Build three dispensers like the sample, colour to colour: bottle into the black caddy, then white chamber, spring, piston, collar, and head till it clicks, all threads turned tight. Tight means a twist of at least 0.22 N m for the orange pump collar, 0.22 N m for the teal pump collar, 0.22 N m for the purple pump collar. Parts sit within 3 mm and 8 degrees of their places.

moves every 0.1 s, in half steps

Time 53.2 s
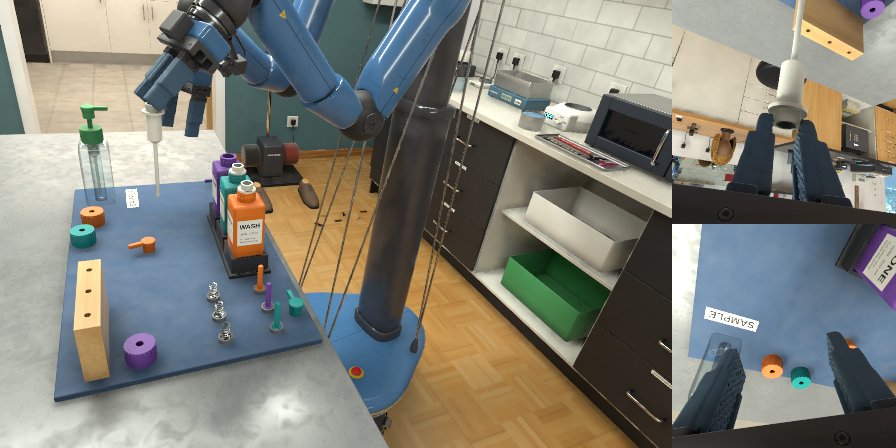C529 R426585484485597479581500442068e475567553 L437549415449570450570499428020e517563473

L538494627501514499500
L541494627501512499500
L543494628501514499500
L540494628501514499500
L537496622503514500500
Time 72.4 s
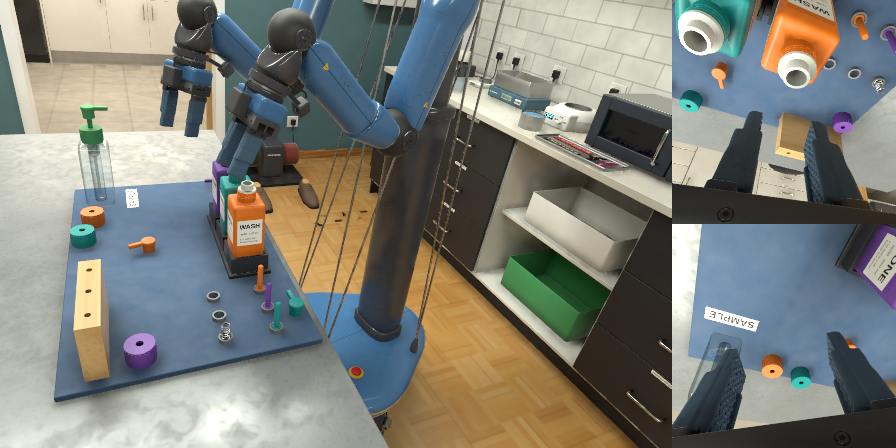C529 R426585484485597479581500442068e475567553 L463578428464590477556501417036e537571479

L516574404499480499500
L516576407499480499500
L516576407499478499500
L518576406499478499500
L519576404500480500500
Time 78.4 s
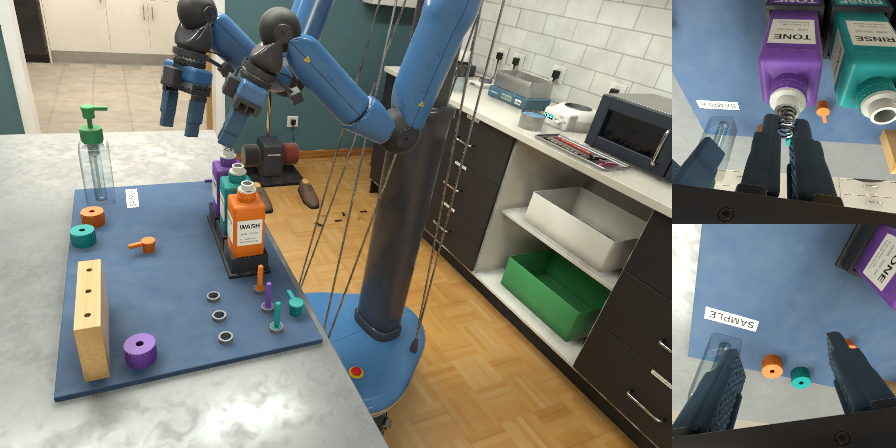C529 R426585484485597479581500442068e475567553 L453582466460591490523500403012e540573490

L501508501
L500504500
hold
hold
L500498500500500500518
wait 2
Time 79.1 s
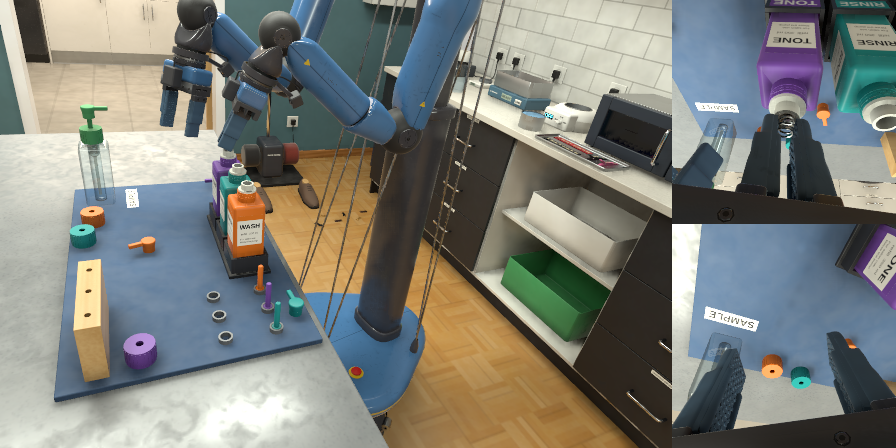C529 R426585484485597479581500442068e475567553 L453583466460591490523500403012e541573490

hold
hold
hold
hold
hold
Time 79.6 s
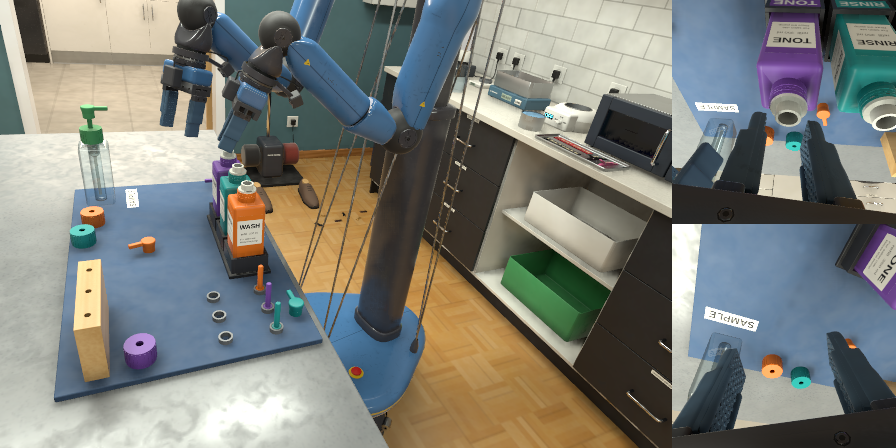C529 R426585484485597479581500442068e475567553 L453583466460591490523500403030e541573490

L501478499
L504458496499502501504
L520454481
L539464460499502501500
L561488439497502500500
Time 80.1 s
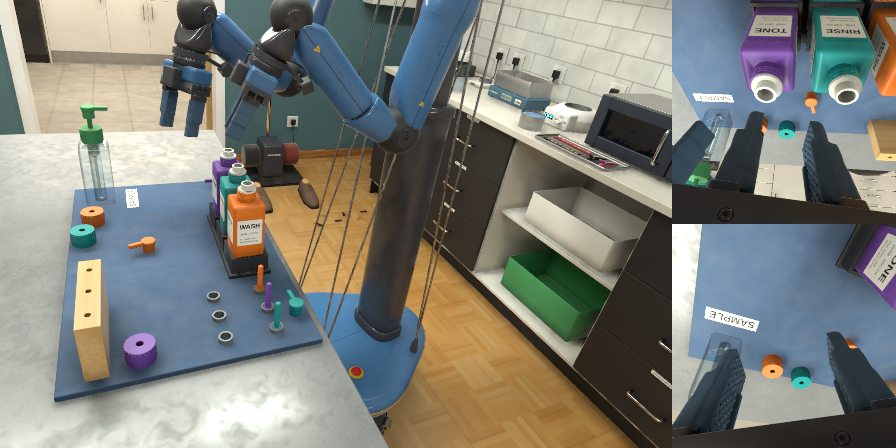C529 R425585484485597479581500442068e475567553 L459574460459590490521499402034e539573488

L577516424497502500500
L581538422499502499500
L578550422499502496500
L572558422
L567562422
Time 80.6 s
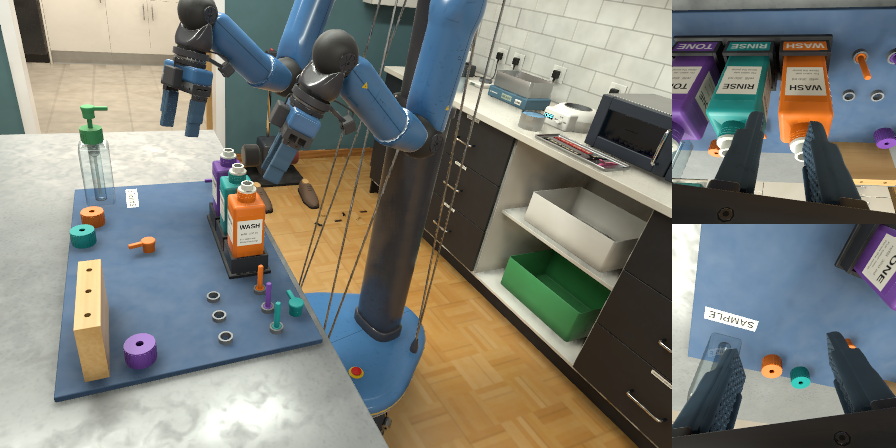C529 R426585484485597479581500442068e475567553 L478585441460591490520498402034e552575490

L553566419499500499500
L537570414
L509572414498498504500
L479572420500496508500
L466558441501494510500
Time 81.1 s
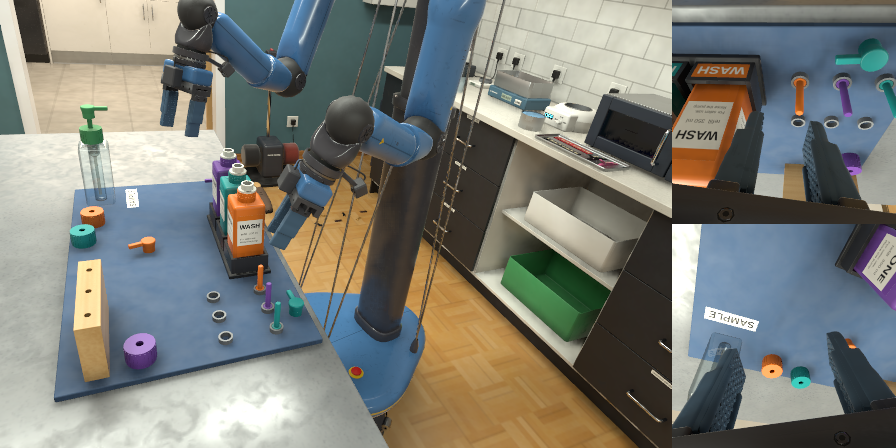C529 R426585484485597479581500442068e475567553 L483605417457590490521499402034e552575487

L467538463501496507500
L478520483
L490506496499498501500
hold
hold
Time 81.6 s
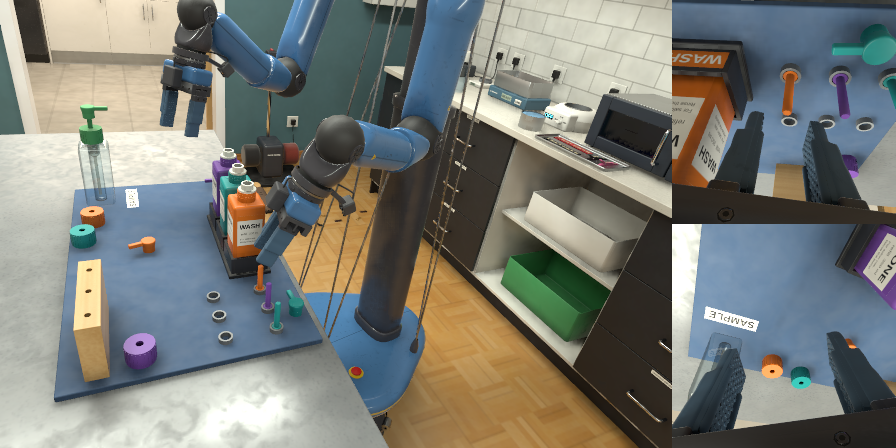C529 R426585484485597479581500442068e475567553 L480609413454588489523500403034e550574484

hold
hold
hold
hold
L497514500498502504500
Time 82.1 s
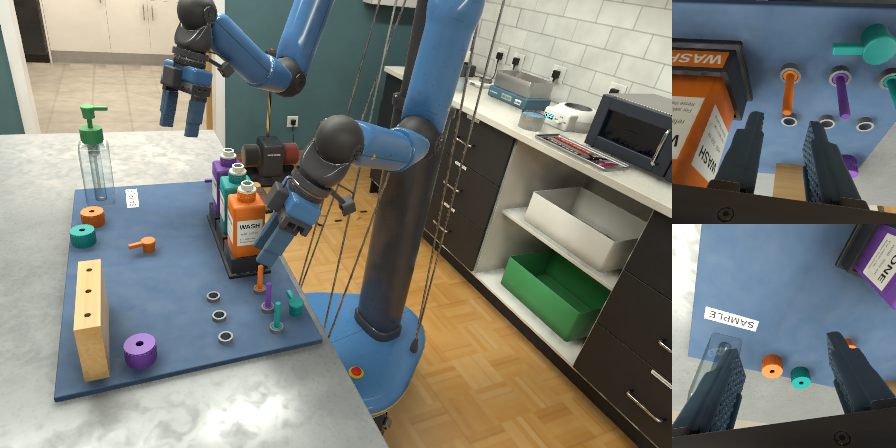C529 R426585484485597479581500442068e475567553 L479609413454588489523500403034e550574484

L494528497498502507500
L493536496
L492534497500500503472
L494524500
L499512501
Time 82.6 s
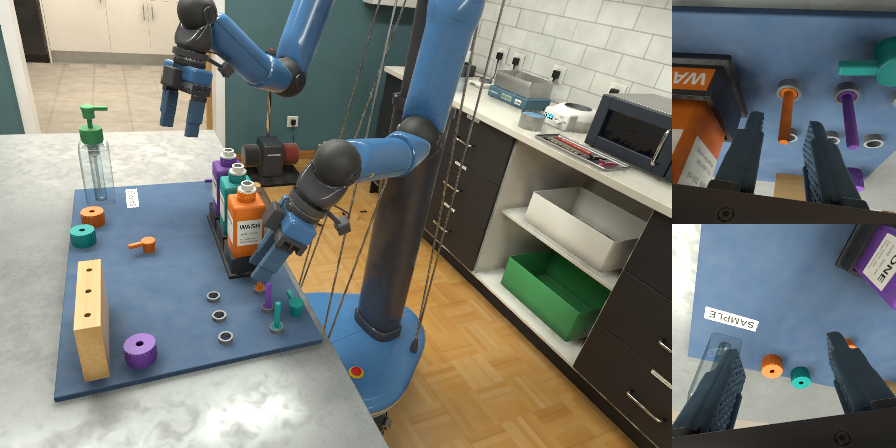C529 R426585484485597480581500442068e475567553 L478617413451586489522500402034e551574485

hold
L500500500
L500500500
hold
hold
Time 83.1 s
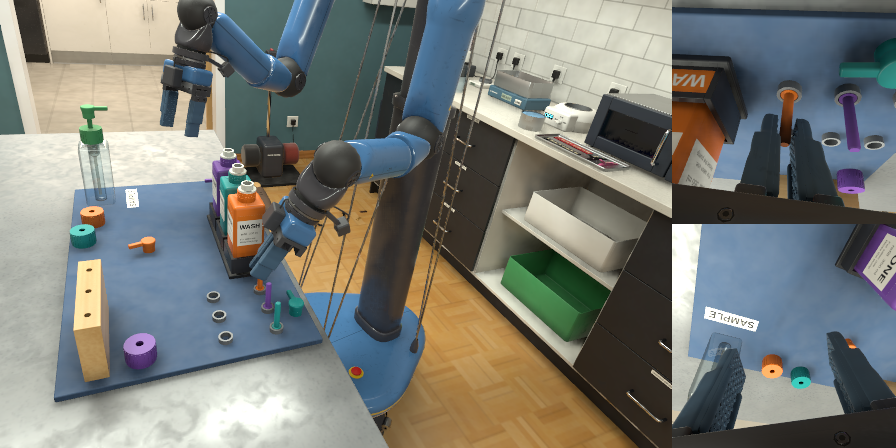C529 R426585484485597479581500442068e475567553 L478618413451587489522500402013e551574485

hold
hold
L500472500500498500500
L499440501497496500497
L496406507496492501500
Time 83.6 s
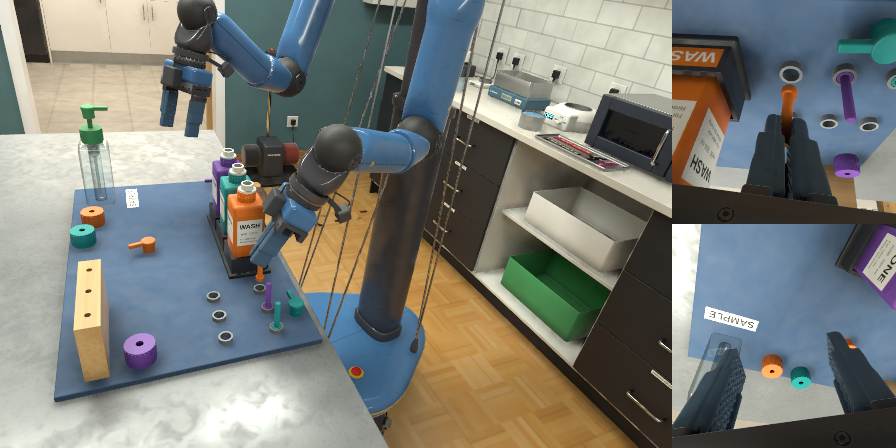C529 R426585484485597480581500442068e475567553 L477609413451586487524499403008e551574485

L493384515496490501500
L487374524494488500500
L482376531496486498500
L475388546499486499500
L468410559503488500500
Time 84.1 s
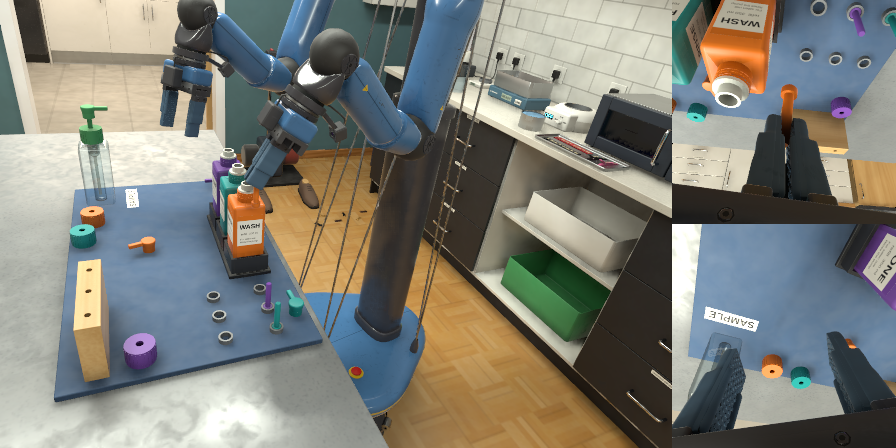C529 R426585484485597480581500442068e475567553 L473577422454586478536495407008e546573482

L468446562507492502500
L473480556508496500500
L485496534
L494500511
L500500500501500501500
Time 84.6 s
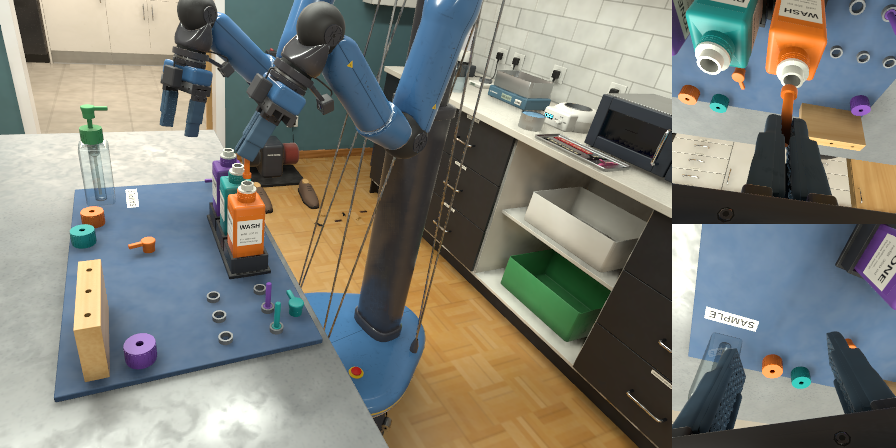C529 R426585484485597479581500442068e475567553 L468573432454587480539499408008e542573482

L501500499
hold
hold
hold
L500502500
L500506500
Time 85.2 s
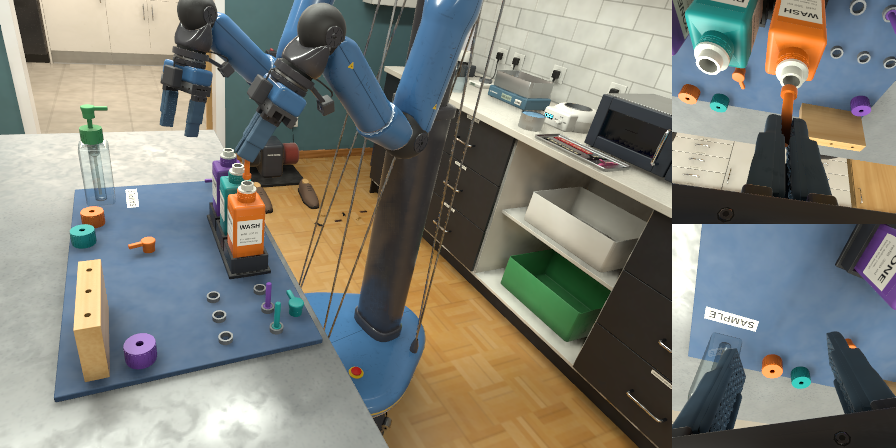C529 R426585484485597479581500442068e475567553 L468573431454586480539500408008e543573482

L500510500
L500512500
L501512501
L501510501
L501510501
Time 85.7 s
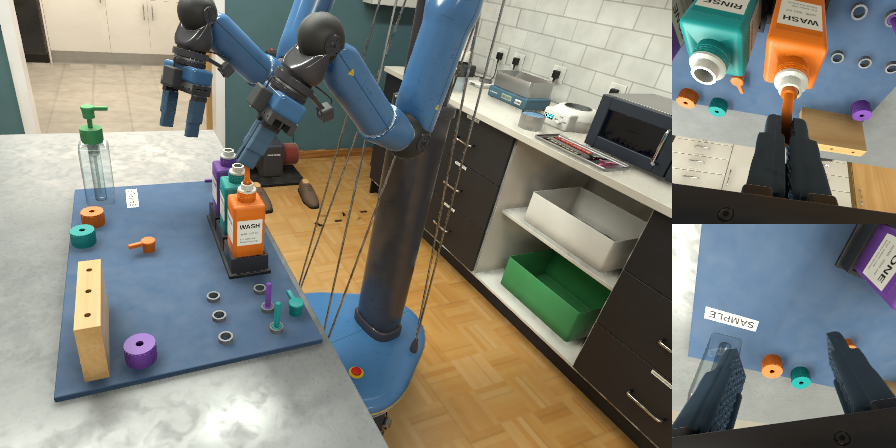C529 R426585484485597479581500442068e475567553 L468576431454586480539500408008e544573484

L500510500
L500510500
L500510500
L500512500
L500510500
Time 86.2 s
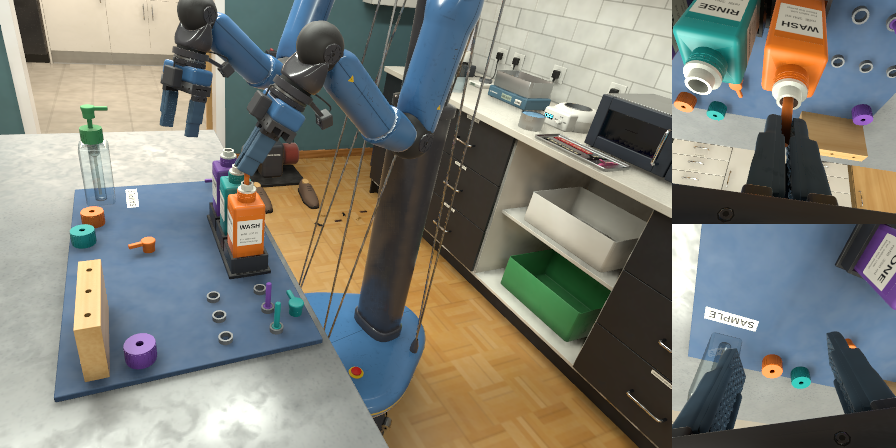C529 R426585484485597479581500442068e475567553 L468579431454586480539500408008e546574485

L501506501
hold
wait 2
L500500500500500500520
hold
hold
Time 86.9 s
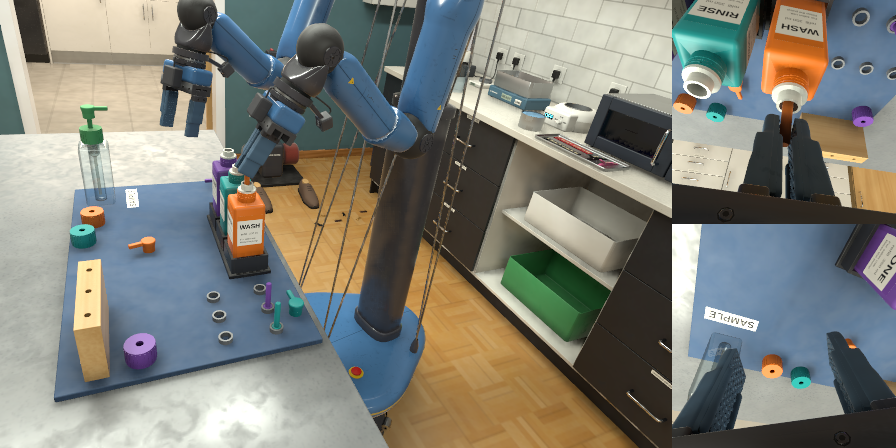C529 R426585484485597479581500442068e475567553 L468580431454586480539500408017e546574486

hold
hold
hold
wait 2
L501474499500498500500
L503452494500496500506
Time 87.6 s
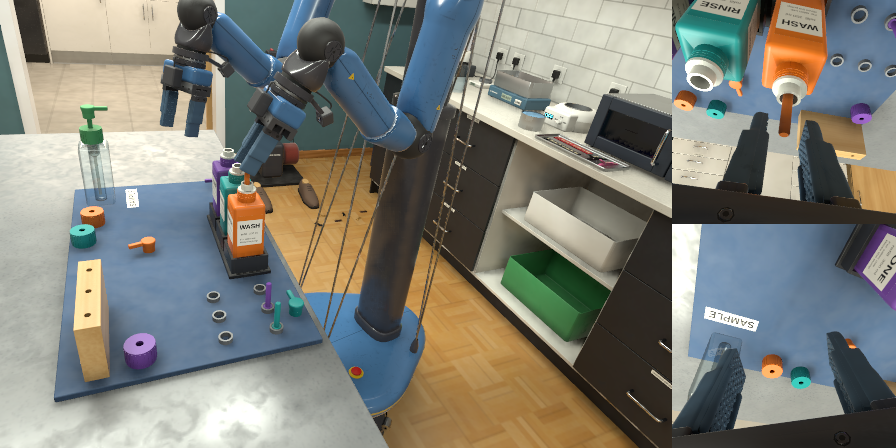C529 R426585484485597479581500442068e475567553 L468576431454586480540500408028e545574485

L512452478500492500500
L524468455500486500500
L537508434500482500500
L544550425501480499500
L541584430502480496500
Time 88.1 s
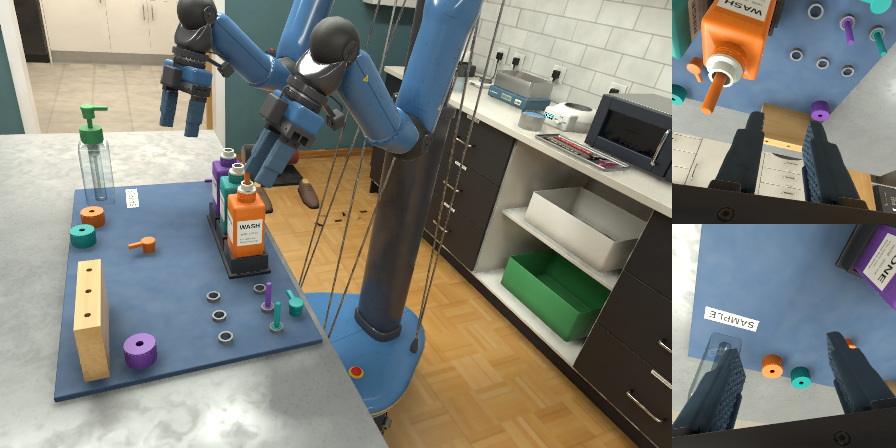C529 R426585484485597479581500442068e475567553 L477578416458587474553501415034e544573480

L535604438500478497500
L531616445500478497500
L528614451500480497500
L522594462500484497500
L516566473500488497500
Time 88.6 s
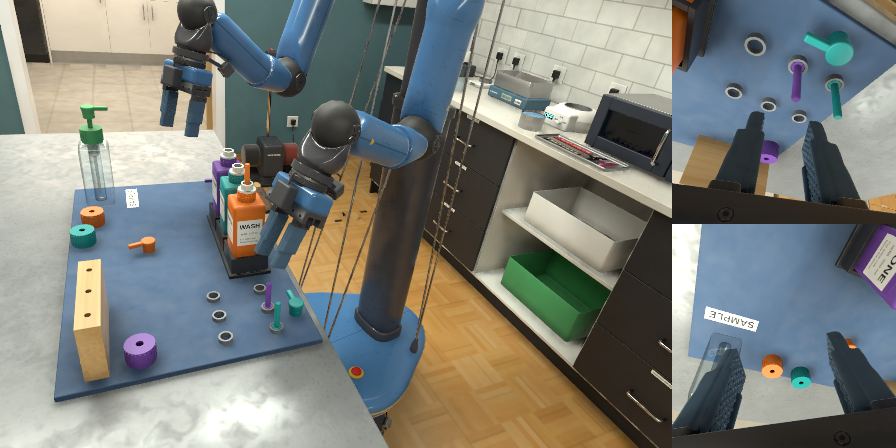C529 R426585484485597479581500442068e475567553 L484604404465588469566500425034e550574484

L510534487
L504510496500498500500
hold
hold
hold
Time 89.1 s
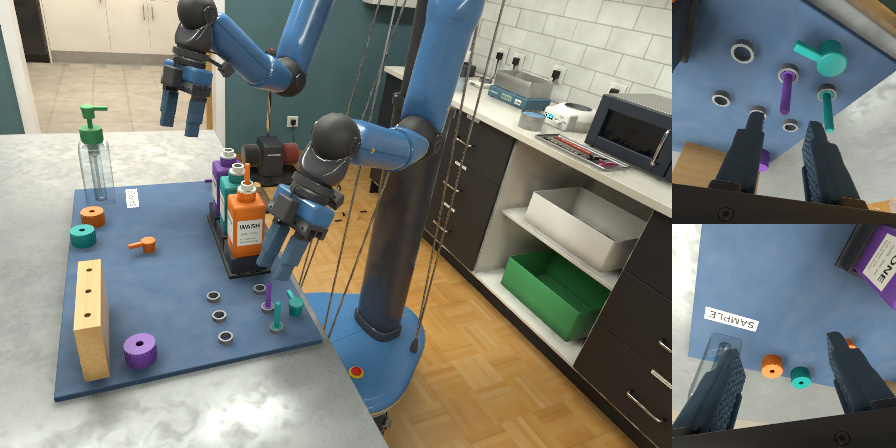C529 R426585484485597479581500442068e475567553 L485609402466588468568500427034e550574484

L496516498497500503500
L490530496494498506500
L490536496
L493534496499500501473
L496524496
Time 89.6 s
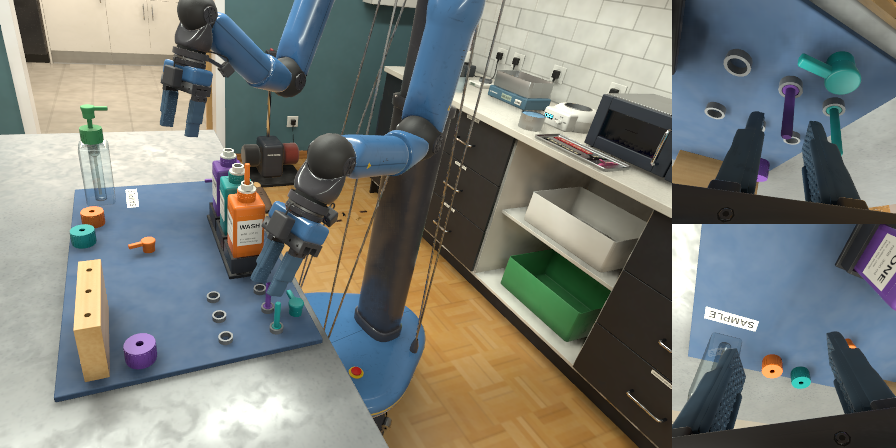C529 R426585484485597479581500442068e475567553 L483617401464587466569500427034e551574485

L499514499
hold
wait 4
L501500501500500500497
hold
L500498500
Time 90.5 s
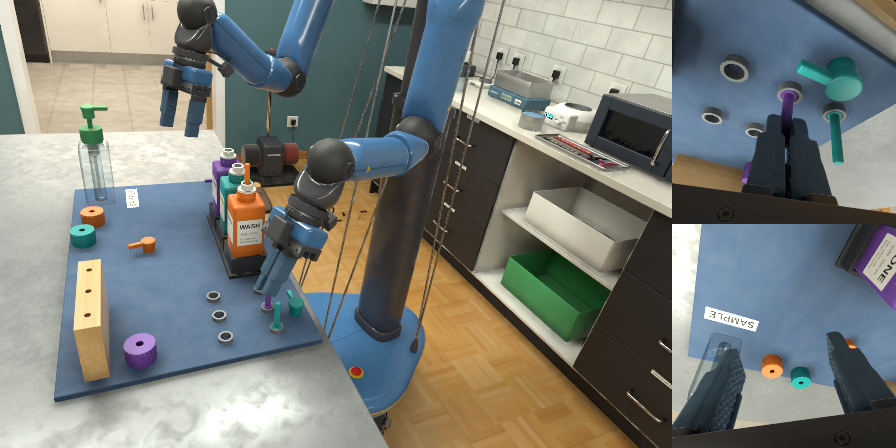C529 R426585484485597480581500442068e475567553 L483618400464587465569499427007e551574485

hold
L500484500500502503500
L499462501500504503500
L484434512500508506500
L460408525498516510500
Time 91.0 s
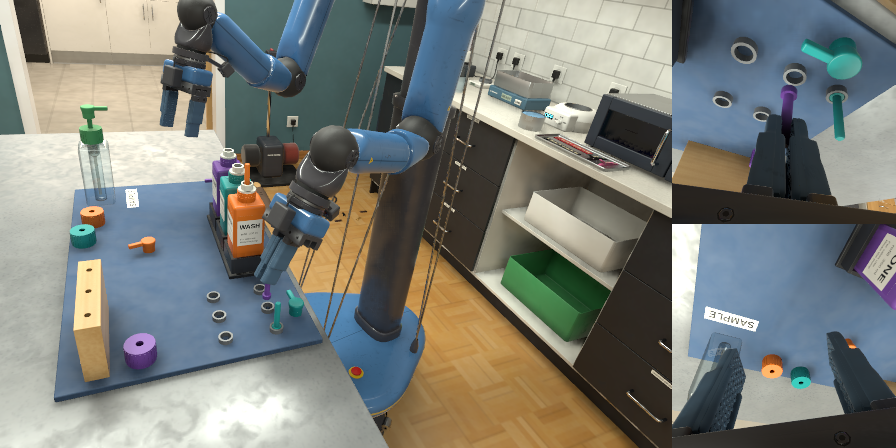C529 R426585484485597480581500442068e475567553 L481610401461586466566501425007e550574485

L443398538498520513500
L430402548498522513500
L424412559497522511500
L425422572497520508500
L433434586497520506500
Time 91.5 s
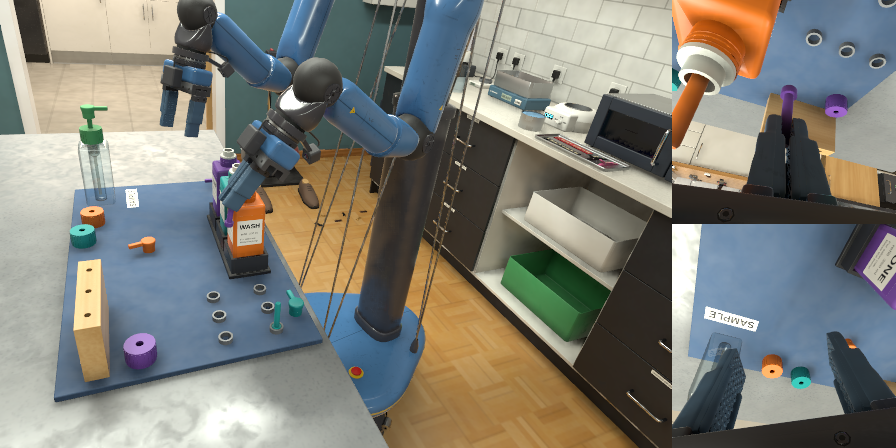C529 R426585484485597480581500442068e475567553 L465587414447581473552505415007e545573482

L444446601499520501500
L459458614499520499500
L472466621499520496500
L483476624500520492500
L493486626500520486500
